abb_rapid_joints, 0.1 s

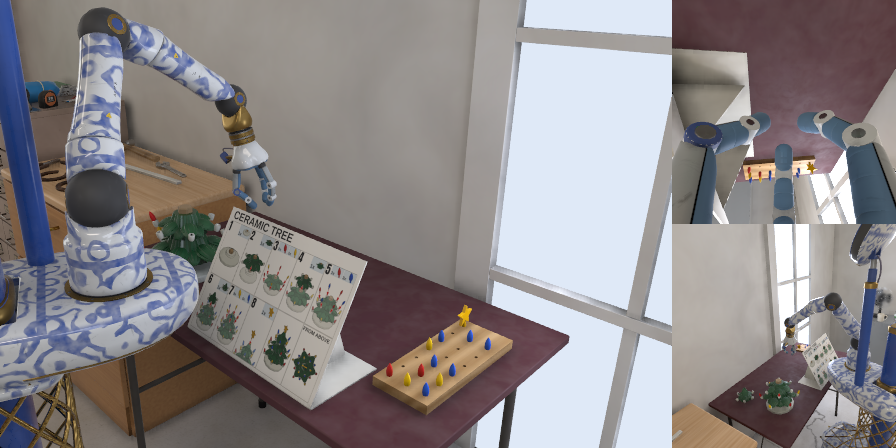R joints -81 33 -52 108 16 45 29, 442 250 996, 23 -15 -96, 97 -4 23, 30, tips 0 -23 146, 20 12 147, -20 11 146. Torso joints 572. Base. Camera 25 -1152 1514, 37 85 -37, 92 -40 1
MoveAbsJ [-81.5,33.1,-51.8,108.3,15.6,44.8,28.8], vmax, fine, tool0;
g_MoveTo 29.8;
Set_thumb [0.0,-23.0,146.4];
Set_index [19.7,11.6,146.5];
Set_middle [-19.8,11.2,146.3];
Set_torso [572.3];
Set_base [0.0,0.0,0.0];

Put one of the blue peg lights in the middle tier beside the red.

MoveAbsJ [-72.2,32.8,-49.4,108.2,17.0,42.9,21.3], vmax, fine, tool0;
g_MoveTo 30.0;
Set_thumb [0.0,-22.6,146.4];
Set_index [19.5,11.1,146.5];
Set_middle [-19.6,11.8,146.3];
Set_base [0.0,0.2,0.0];
